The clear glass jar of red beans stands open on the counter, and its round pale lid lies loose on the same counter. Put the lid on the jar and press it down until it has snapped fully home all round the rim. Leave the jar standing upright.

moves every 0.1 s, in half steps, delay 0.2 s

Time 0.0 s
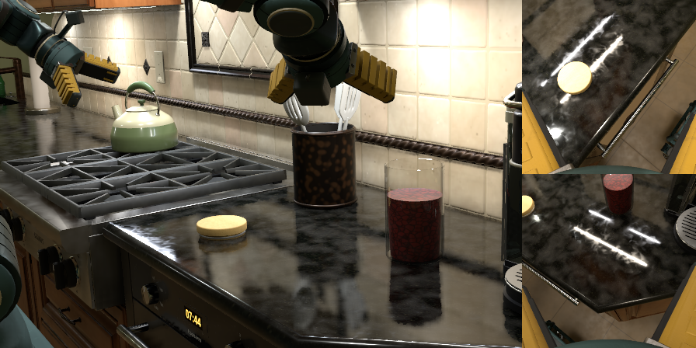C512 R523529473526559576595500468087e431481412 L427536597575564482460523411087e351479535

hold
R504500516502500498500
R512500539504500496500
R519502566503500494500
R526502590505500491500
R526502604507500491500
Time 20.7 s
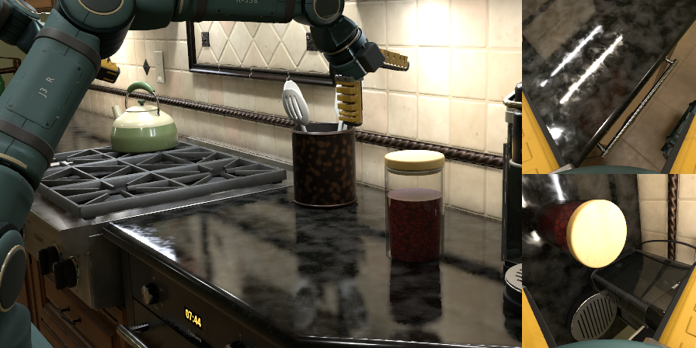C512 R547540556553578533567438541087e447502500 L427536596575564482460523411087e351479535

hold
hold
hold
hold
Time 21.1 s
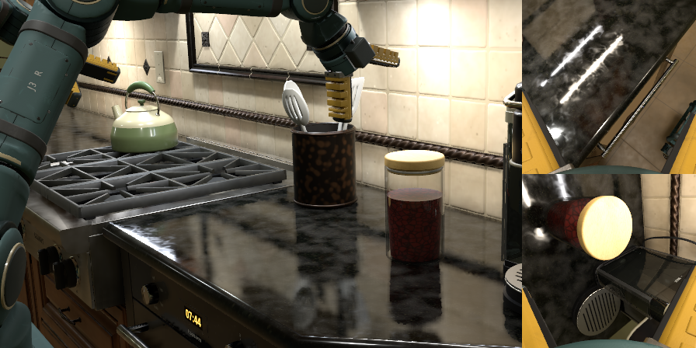C512 R544539554553578533567438541087e444499499 L427536597575564482460522411087e351479535

hold
hold
hold
hold
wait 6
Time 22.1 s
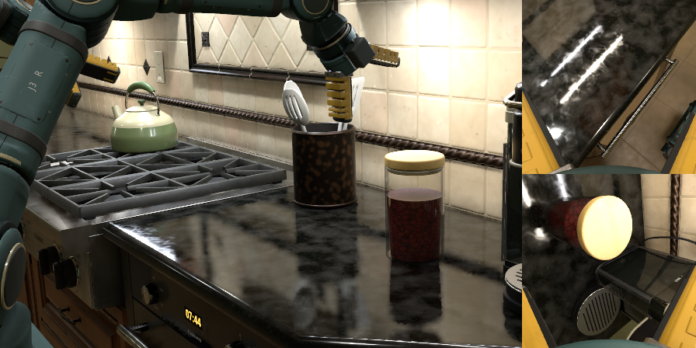C512 R544539554553578533567438541087e444499499 L427536597575564482460523411087e351479535

hold
hold
hold
hold
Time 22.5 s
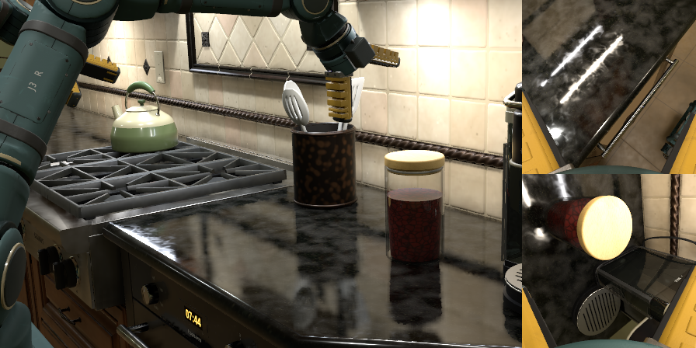C512 R544539554553578533567438541087e444499499 L427536597575564482460523411087e351479535

done
